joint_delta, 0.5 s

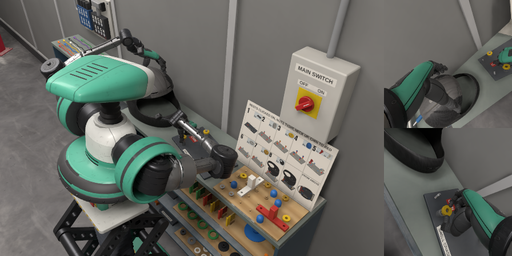R joints 76 8 -91 91 36 -67 61, 467 154 53, 0 -1 -100, 87 50 0, 13, tips 17 27 107, 18 66 108, 6 44 65, -10 42 58, -22 41 52. L joints 93 91 -65 115 89 -73 15, 464 379 311, -1 1 -100, -99 16 1, 96, tips 15 12 123, 21 -106 124, 4 -106 125, -13 -107 122, -28 -104 102. Torso joints 233. Base. Camera -300 -809 1095, 50 60 -62, 76 -65 0

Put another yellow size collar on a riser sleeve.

R491499495492490510501487t500504499i500495498m500500501r500499501l501499501 L500499500500500500500500 B500500500
